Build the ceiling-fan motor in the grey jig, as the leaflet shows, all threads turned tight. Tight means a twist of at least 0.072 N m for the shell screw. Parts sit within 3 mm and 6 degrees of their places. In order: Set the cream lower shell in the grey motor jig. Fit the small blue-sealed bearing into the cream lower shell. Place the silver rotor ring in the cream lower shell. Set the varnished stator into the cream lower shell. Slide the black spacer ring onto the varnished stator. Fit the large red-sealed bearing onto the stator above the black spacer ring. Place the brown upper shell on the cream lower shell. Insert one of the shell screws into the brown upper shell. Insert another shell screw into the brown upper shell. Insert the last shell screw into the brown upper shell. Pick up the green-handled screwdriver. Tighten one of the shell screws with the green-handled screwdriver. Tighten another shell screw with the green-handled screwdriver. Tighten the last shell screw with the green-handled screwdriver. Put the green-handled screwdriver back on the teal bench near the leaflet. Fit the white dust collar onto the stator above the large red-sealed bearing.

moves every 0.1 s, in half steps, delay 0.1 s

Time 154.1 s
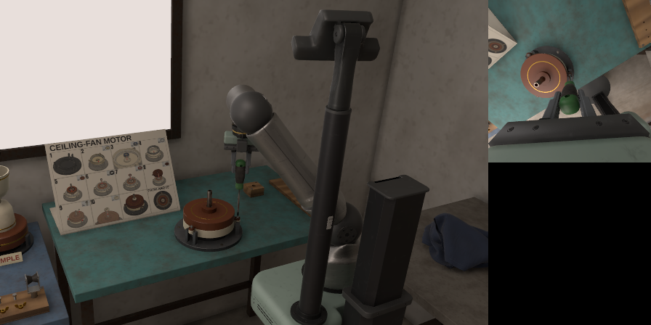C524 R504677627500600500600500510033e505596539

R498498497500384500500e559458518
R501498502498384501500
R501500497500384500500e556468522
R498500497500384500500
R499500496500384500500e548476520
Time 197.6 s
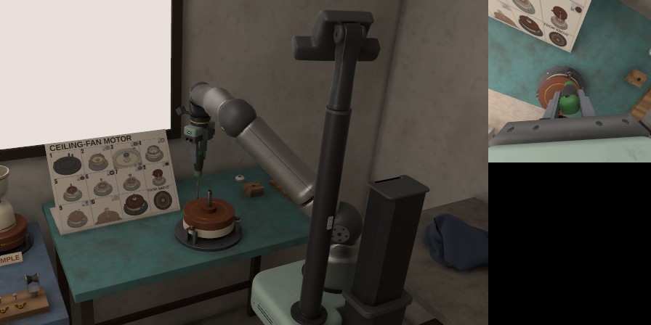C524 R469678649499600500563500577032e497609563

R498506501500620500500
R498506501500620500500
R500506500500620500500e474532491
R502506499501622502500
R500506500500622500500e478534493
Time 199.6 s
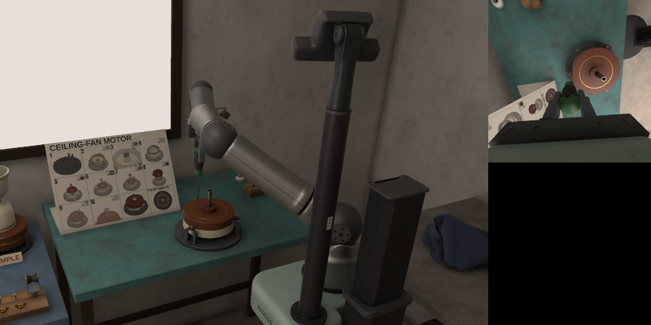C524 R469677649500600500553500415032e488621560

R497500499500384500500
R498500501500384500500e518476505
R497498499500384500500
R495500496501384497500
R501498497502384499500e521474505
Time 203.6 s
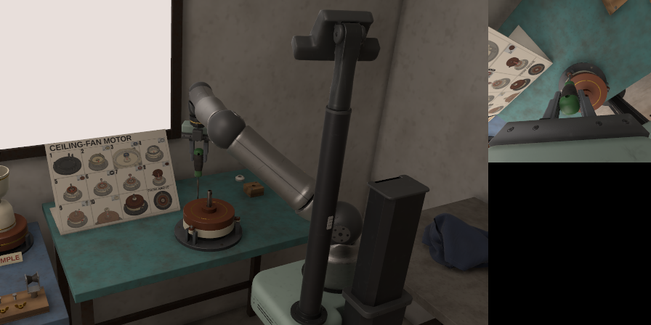C524 R469678649500600500598500478032e491617561

R500506500500590500500e483526497
R500500500500474500500
hold
hold
R500500500500498500500
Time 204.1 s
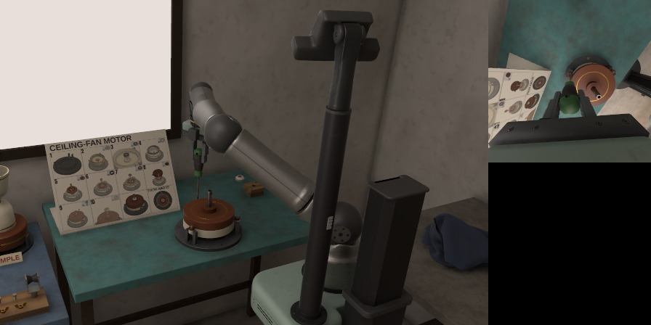C524 R469678649500600500586500448032e489618560

hold
hold
R498504501
R500508500500504500500
R500508500500518500500
R500508500500528500500
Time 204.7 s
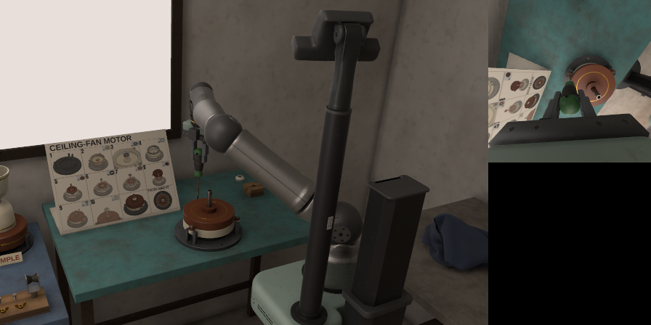C524 R469678649500600500585500448032e490618561

R500508500500520500500
hold
hold
R497508502499516498500
R497508502499526498500
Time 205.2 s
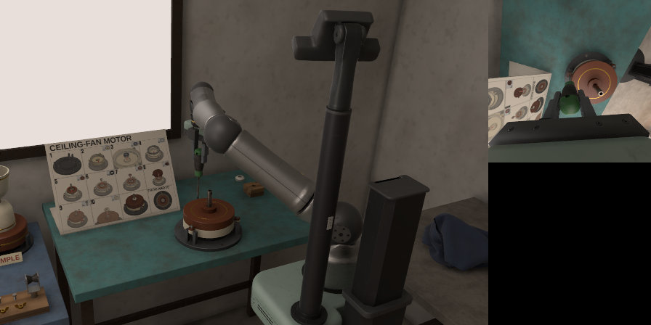C524 R469678649499600500578501437032e489619560

R500508500500520500500e491512494
hold
hold
R500508500500506500500
hold
R500508500500504500500
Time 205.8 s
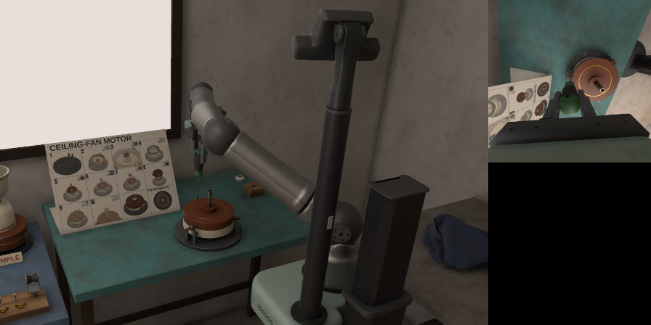C524 R469678649500600500570500429032e488620560

R500504500500496500500
R500500500500488500500
R500496500500486500500
R500492500500490500500
R500490500500494500500
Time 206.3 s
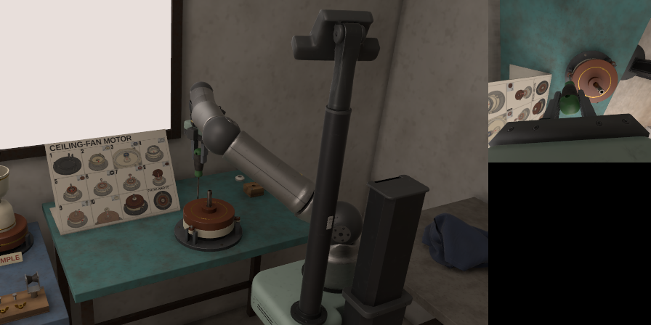C524 R469678649500600500575500434032e489619560

R500492500
hold
R500498500
hold
hold
R500478500500498500500
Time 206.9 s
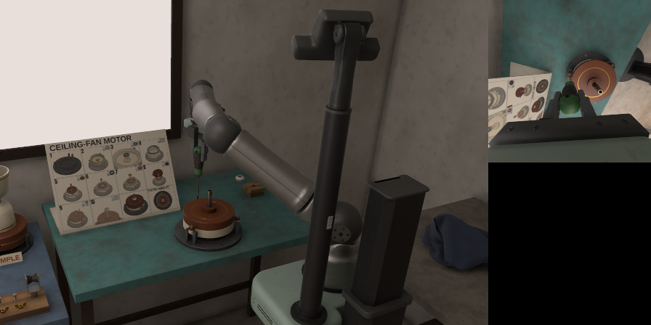C524 R469677649500600500577500436032e489619560

R499454498500494500500
R500436490500474500500
R500434483500448500500e520468491
R499454471500420500500
R499484467500402500500
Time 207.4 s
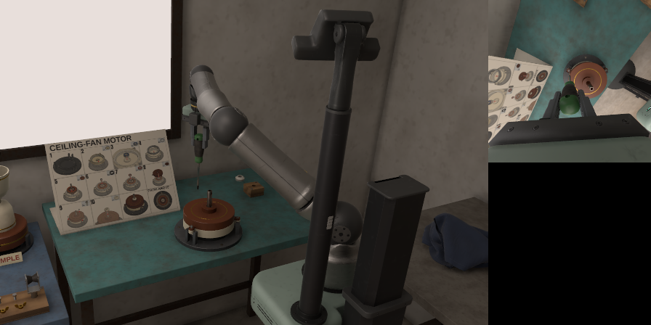C524 R469663646500600500592501460032e493613559

R498500465499394498500e524464471
R497504463499392498500e524466471
R500504461500392500500e528464471
R500502461500392500500e533462474
R498504462500392500500e535464480
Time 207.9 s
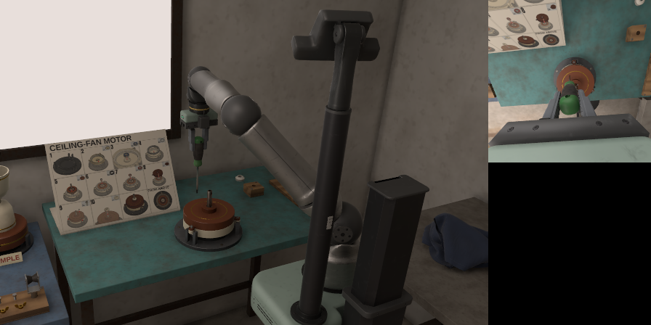C524 R469663636500600500582500557032e500602552

R499504464500392500500e536464482
R501504463500394500500
R499504464500394500500
R498504462500392500500e539470493
R498502462500392500500e538472491
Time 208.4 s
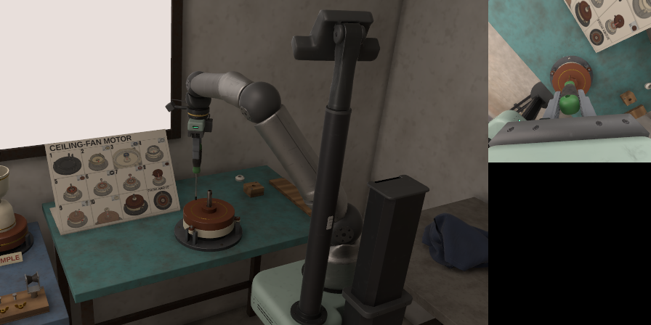C524 R468664626500600500495500600032e511592548

R498504462500392500500e538474495
R499504464500392500500
R499504464500394500500
R498502462500394500500
R499502464500392500500e530482498
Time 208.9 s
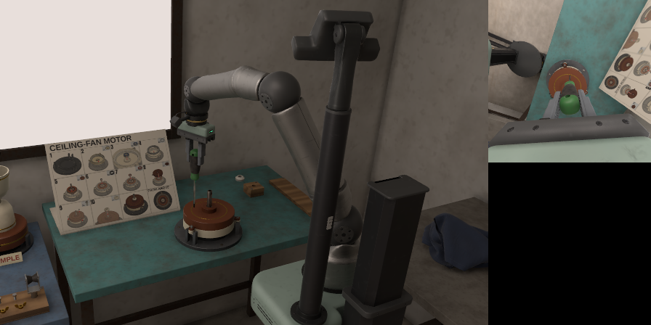C524 R468666615500600500412500547032e522585547

R499506464500394500500e527486496
R497518468500410500500
R499530474500430500500
R500536486500458500500
R501534494500484500500
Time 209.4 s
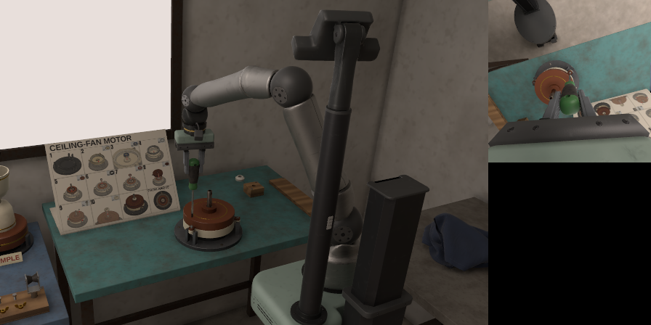C524 R468671607500600500406500467032e528581547

R500522500
R500508500
R500500500500500500500
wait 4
R499506498
R496512498
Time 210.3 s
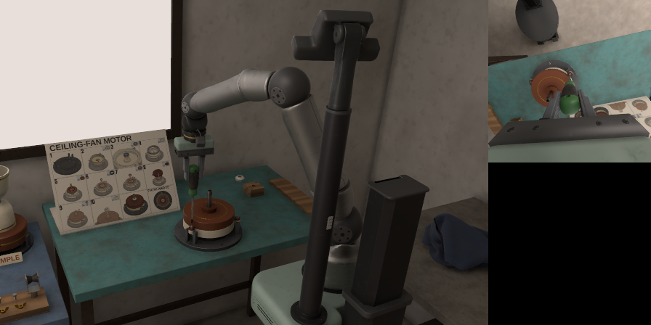C524 R468674607500600500407500464032e527582548

hold
hold
R500504500
R500510500
R500512500
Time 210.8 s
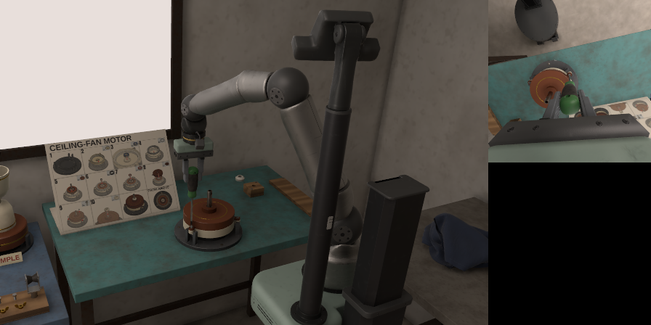C524 R467676606500600500407500464032e526583548

R499510498500508500500
R498508501498550501500e486506487
R498510501498594501500e479510480
R497510499500614500500e478510476
R497510499500618500500e477512474
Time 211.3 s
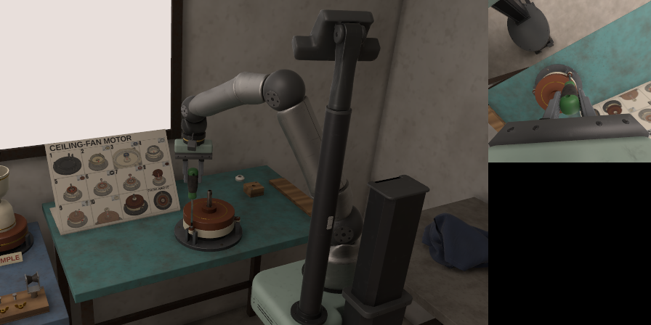C524 R467677607500600500400500500032e524584546

R497510499500620500500e475514474
R497510499500620500500e473516472
R497510499500620500500e469518470
R497510499500620500500e467520470
R497508499500618500500e466524468
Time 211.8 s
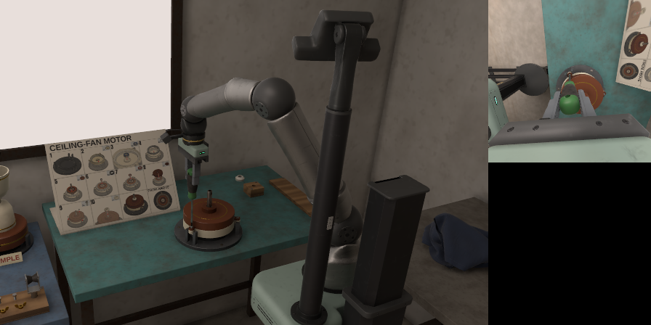C524 R467677607500600500456500590032e517587539

R497508499500618500500e466528468
R497508499500620500500e464530469
R498508501500620500500e461534469
R498508501500620500500e459536470
R501508497501620502500e459540470
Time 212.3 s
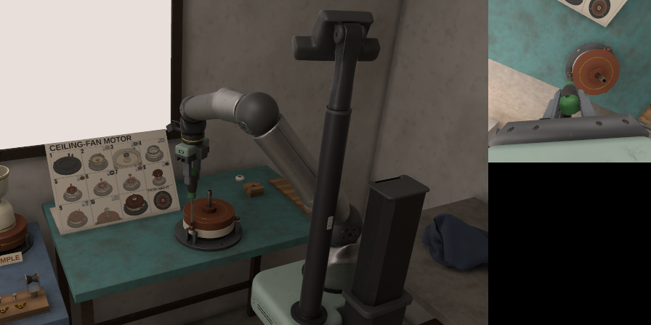C524 R467677607501600500562500579032e508595530

R502508499501618502500e462542470
R498506501500618500500e461544476
R497506499500620500500
R498506501500620500500e462548477
R502506499501618502500
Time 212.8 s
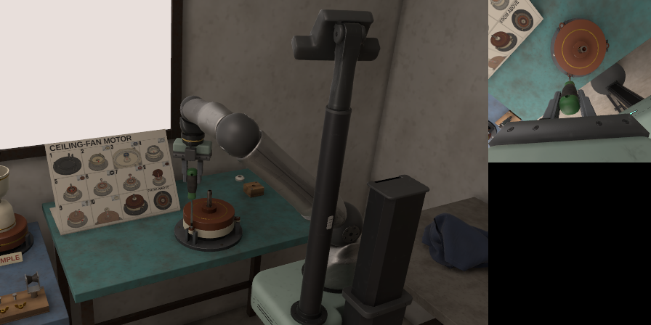C524 R467678607501600500598499478032e497606524

R502506499501618502500e467550481
R503506498501620502500
R502506499500612500500e472550488
R502506499500570500500
hold
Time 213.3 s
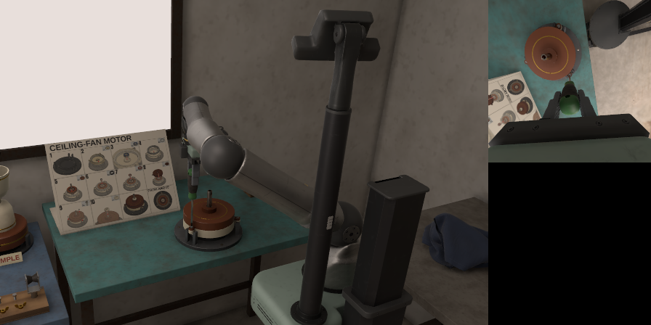C524 R468678607499600500525500403032e489618519

hold
R498506501499500498500
hold
hold
R500498500500492500500
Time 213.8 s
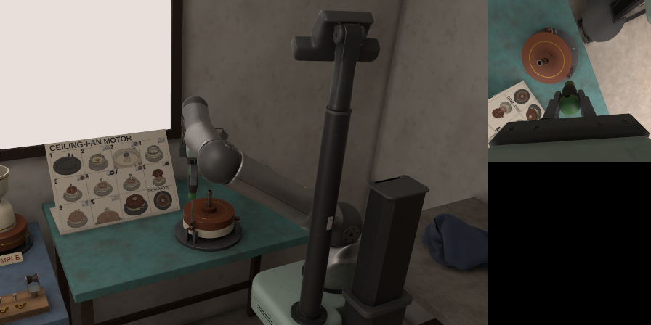C524 R467678607500600500515500401032e488620519

R500492500500478500500
R498490501500440500500
R498494501500404500500e523460508
R498498501500388500500
R497500499500384500500e531454513
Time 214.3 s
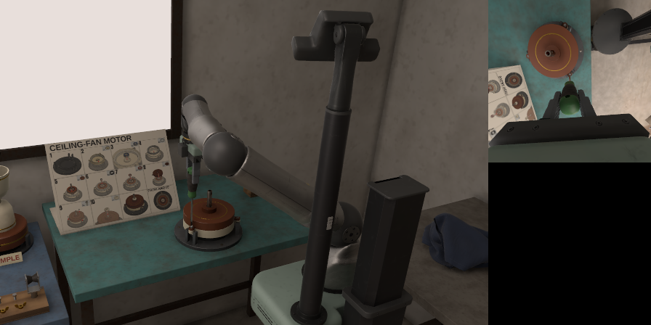C524 R467676607500600500555500416032e492614520

R497498499500384500500
R499498498500384500500e534456518
R499500498500384500500
R499500498500384500500e536460524
R499498498500384500500
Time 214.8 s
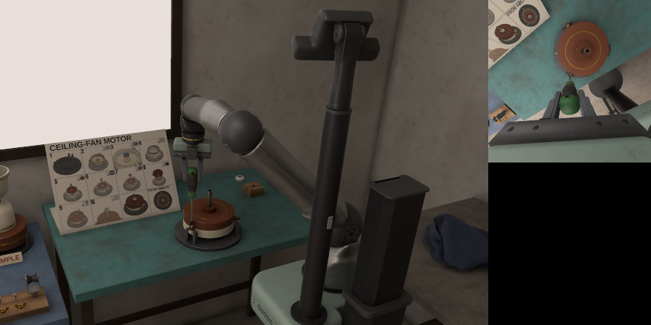C524 R467677607500600500599500511032e501601525

R499498498500384500500e537464528
R499500498500384500500
R499500498500384500500e535468529
R502498499500384500500
R502500499500384500500e532476529
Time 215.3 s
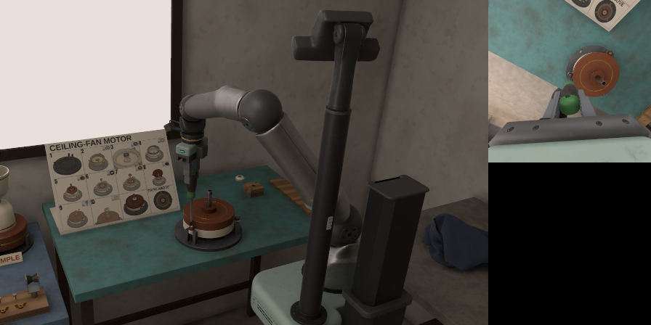C524 R466676607500600500534500594032e511592533

R502500499500386500500
R502500496500386500500e529482528
R502498499500384500500
R502500499500384500500e524486527
R500500500500384500500
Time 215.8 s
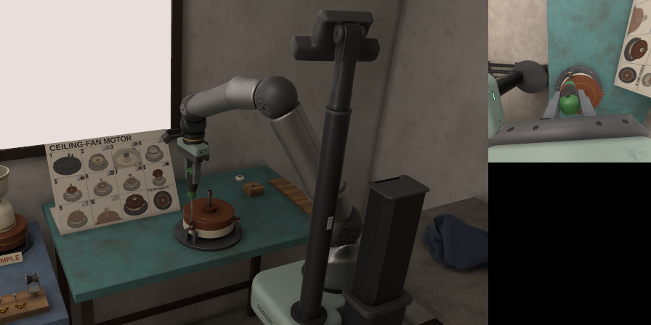C524 R467676606500600500432500573032e520586541

R502500499500384500500
R503498501500384500500e518492522
R502500503498392501500
R498508501500432500500
R499514503500486500500
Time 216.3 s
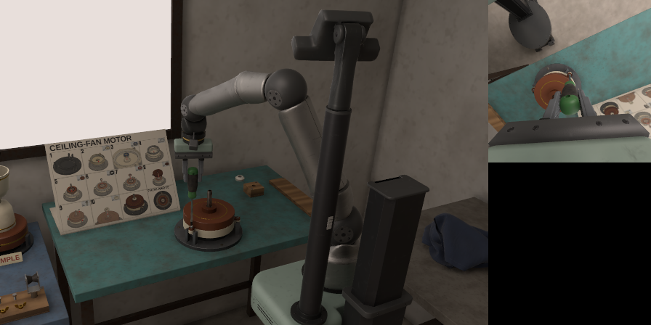C524 R467677606500600500403500474032e526583547

R499512498500546500500
R500508500498594501500e481508479
R496508498500616500500e476512473
R498508497500620500500e476512473
R496508498500620500500e473514472
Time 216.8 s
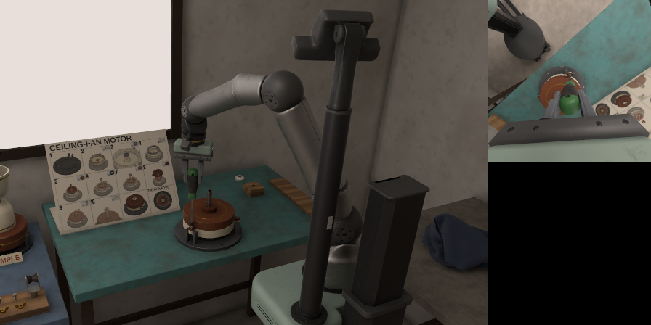C524 R467678607500600500402500522032e522584544

R494508499500620500500e472516473
R494508499500620500500e469518470
R500508500499622503500e468520468
R500508500499622503500e468524468
R496506501500620500500e466528468
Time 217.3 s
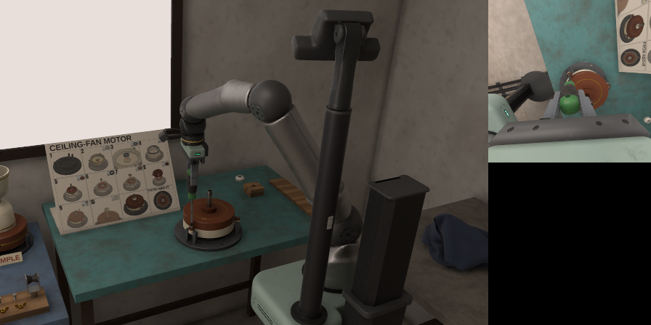C524 R467678607500600500477500597032e515589537

R497506499500620500500
R499506498501620502500e460534467
R500506500501620502500
R498506501500622500500e458542471
R498506501500622500500
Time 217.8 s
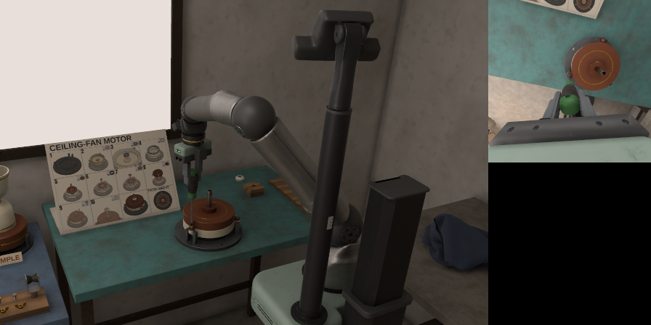C524 R467678607500600500577500563032e506597529

R498506501500620500500e459546472
R502506499501620502500
R501506497503620501500e463550475
R499506498502620499500
R498506497502620499500e464554483
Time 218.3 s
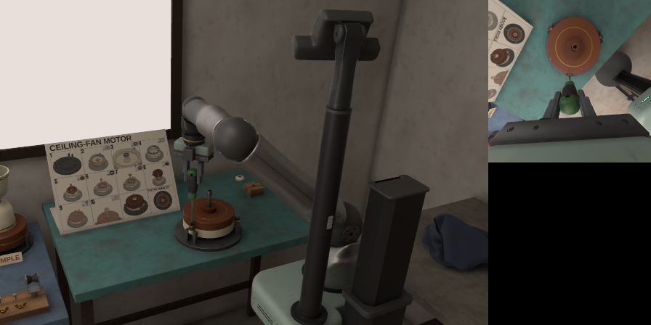C524 R467678607500600500590500457032e496608522

R500506500500622500500
R500506500500612500500e469550487
R500506500500570500500
R498506497502526499500
hold
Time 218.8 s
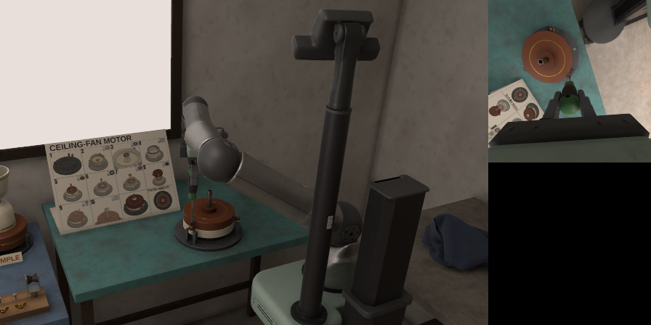C524 R467678607500600499517499401032e488619520

R497506499
R498504501500500500500
R498498501500494500500
R502490499501480502500
R500490500501442502500
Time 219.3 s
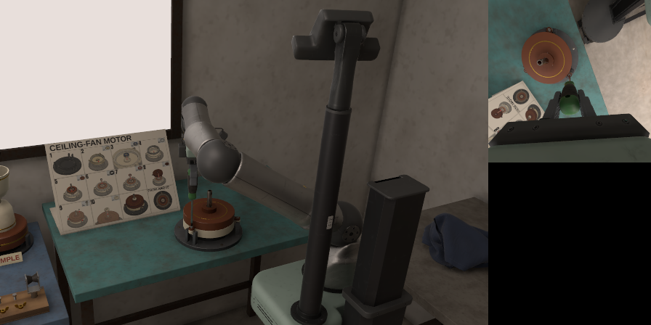C524 R467678607500600499517499401032e488619520

R498494501500404500500e523462506
R498498501500386500500
R497500499500384500500e532456512
R497498499500384500500
R497500499500384500500e534456518
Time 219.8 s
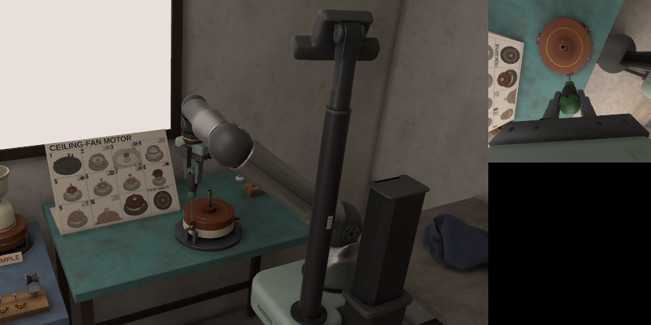C524 R467677607500600500585500447032e495609522

R499498498500384500500
R499500498500384500500e535458522
R499500498500384500500
R499500498500384500500e537464528
R499498498500384500500
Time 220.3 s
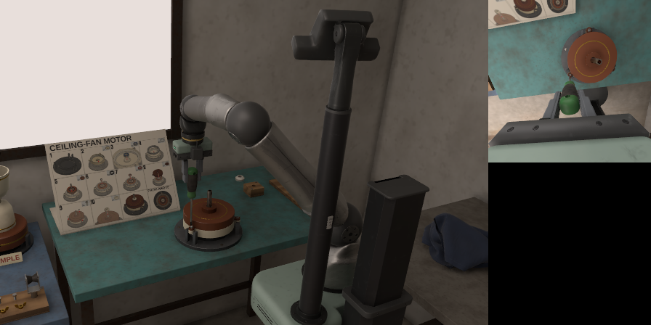C524 R466677607500600500585500552032e505597528

R499498498500384500500e535470529
R502498499500384500500
R502500499500384500500e532474529
R501500497500384500500
R501500497500384500500e529480528
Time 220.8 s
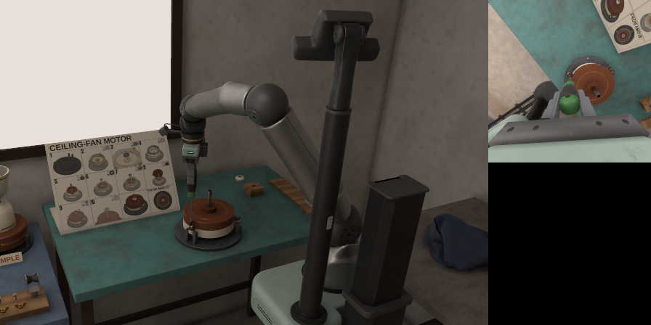C524 R467677607500600500491500600032e515589536

R502498499500384500500
R502500499500384500500e525486526
R503500501500384500500
R503500501500384500500e520490522
R503498501500384500500
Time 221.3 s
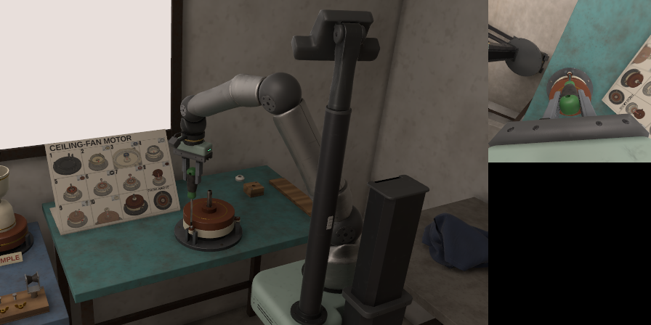C524 R467677606500600500407500537032e522584543

R500500500500392500500
R501508504498434501500
R501514502498486501500
R499512498500546500500e485508486
R498508497500594500500e478510476
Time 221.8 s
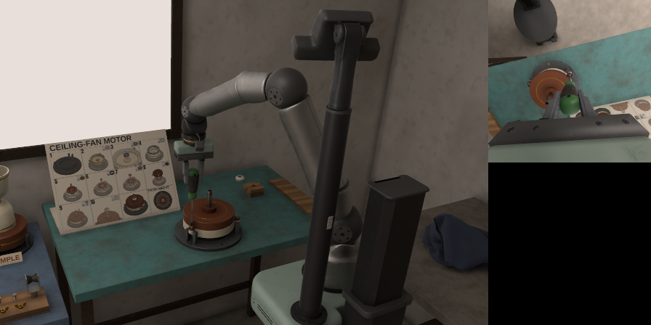C524 R467678607500600500406500467032e526583548

R498508497500616500500e476512475
R496508498500620500500e476512475
R496508498500620500500e473514475
R497508499498620501500e469516473
R497508499498620501500e468520471
